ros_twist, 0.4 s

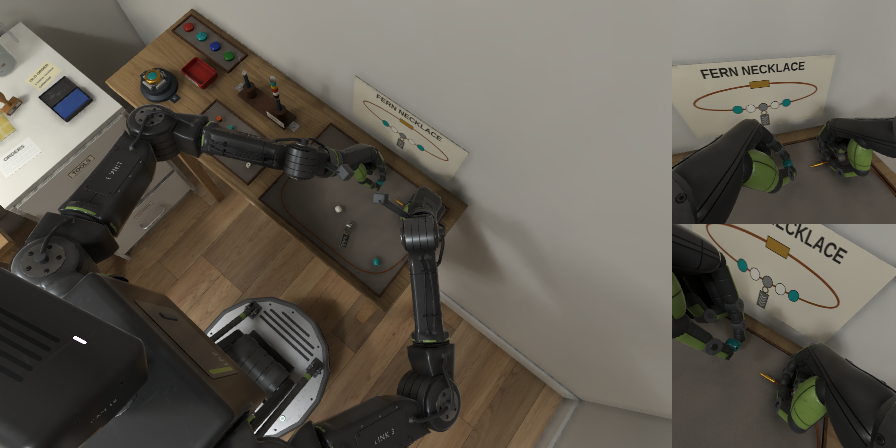R 599 -105 899, -1 22 -98, 100 8 1, 0, tips 18 38 106, 20 50 108, 7 44 69, -10 40 61, -21 40 56. L 590 -13 950, 10 -58 -81, -99 -7 -7, 3, tips 16 -34 125, 16 -60 126, 7 -44 66, -10 -42 59, -22 -41 53. Base. Camera 244 -186 1795, 23 20 -95, 65 -76 -1

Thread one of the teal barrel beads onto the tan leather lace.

right_twist: {linear: {x: -0.003, y: 0.042, z: 0.042}, angular: {x: 0.44, y: 0.14, z: -0.14}}
right_gripper: {position: 0.000}
right_thumb: {thumb_x: 0.001, thumb_y: -0.006, thumb_z: 0.004}
right_index: {index_x: -0.001, index_y: 0.006, index_z: 0.003}
right_middle: {middle_x: 0.000, middle_y: 0.000, middle_z: -0.007}
right_ring: {ring_x: 0.000, ring_y: 0.002, ring_z: -0.006}
right_little: {little_x: -0.002, little_y: -0.001, little_z: -0.004}
left_twist: {linear: {x: 0.015, y: -0.009, z: -0.023}, angular: {x: 0.23, y: -0.50, z: -0.11}}
left_gripper: {position: 0.000}
left_thumb: {thumb_x: 0.000, thumb_y: 0.000, thumb_z: 0.000}
left_index: {index_x: 0.000, index_y: 0.000, index_z: 0.000}
left_middle: {middle_x: 0.000, middle_y: 0.000, middle_z: 0.000}
left_ring: {ring_x: 0.000, ring_y: 0.000, ring_z: 0.000}
left_little: {little_x: 0.000, little_y: 0.000, little_z: 0.000}
cmd_vel: {linear: {x: 0.000, y: 0.000}, angular: {z: 0.000}}
